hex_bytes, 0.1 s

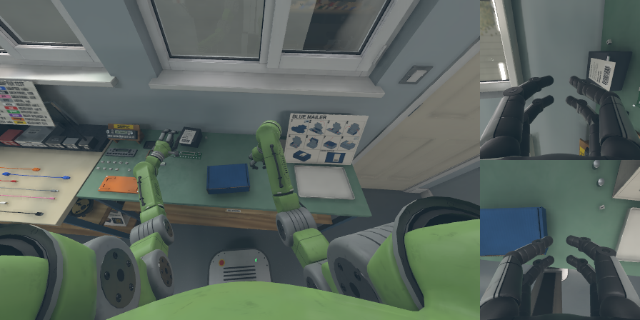R 98 658 420, -1 99 14, 100 0 8, 20, tips 18 -18 147, 18 18 146, -18 18 147, -18 -18 146. L -352 635 588, 21 13 97, -7 99 -12, 23, tips 19 21 147, 18 -18 146, -18 -18 146, -18 18 146. Base. Camera 848, 0 83 56, 100 0 0

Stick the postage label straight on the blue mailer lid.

800800800800800800D818008008008008008008008008008008008007F97FB8017FA8007EAD2C800800800800800800800800800800800800800800800
